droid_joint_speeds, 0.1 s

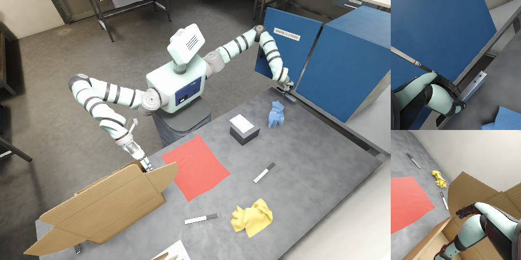R joints 69 147 -53 128 139 -55 22, 358 -429 226, 0 0 -100, 100 0 0, 81, tips 13 -10 103, 18 89 104, 3 90 105. L joints 118 100 -120 113 97 -100 148, 459 495 65, 0 0 -100, -19 -98 0, 11, tips 13 -28 104, 17 -51 105, 3 -52 105. Torso joints 174. Base. Camera 822 -480 925, -50 35 -79, 65 75 -7

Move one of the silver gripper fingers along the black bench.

[0.00, 0.00, 0.00, 0.00, 0.00, 0.00, 0.00, 0.00, 0.000, 0.000, 0.000, 0.000, 0.000, 0.000, 0.000, 0.000, 0.000, 0.21, 0.12, 0.14, 0.06, 0.31, -0.40, 0.01, 1.00, 0.000, 0.000, 0.000, 0.000, 0.000, 0.000, 0.000, 0.000, 0.000, 0.000, 0.000, 0.000, 0.00]
